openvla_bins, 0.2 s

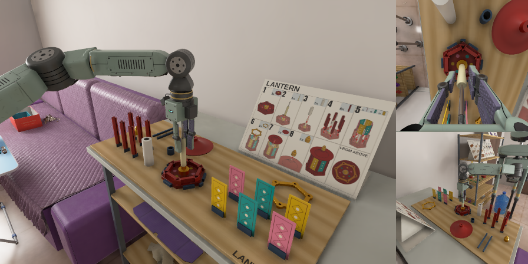R -47 39 735, 0 90 43, 67 -31 67, 28. Base. Camera 480, 0 -90 -43

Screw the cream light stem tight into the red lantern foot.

128 128 128 128 89 110 59 128 128 128
